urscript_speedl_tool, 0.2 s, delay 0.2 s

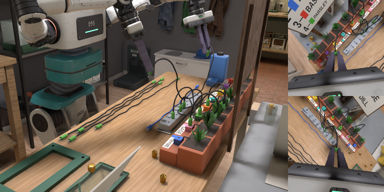R 26 311 1011, 39 91 -14, 15 -21 -96, 11. L 293 309 1298, 31 92 -25, -91 21 -36, 11. Base. Camera 1412, 1 38 92, 100 -2 0

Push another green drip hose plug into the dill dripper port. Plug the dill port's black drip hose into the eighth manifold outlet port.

speedl(in_tool([-0.023, 0.003, 0.176, -0.01, 0.46, 0.45]), a=5) # right
rq_move(254) # right
speedl(in_tool([0.006, -0.019, 0.140, -0.03, 0.50, -0.47]), a=5) # left
rq_move(255) # left
set_base([0.000, 0.000, 0.00])
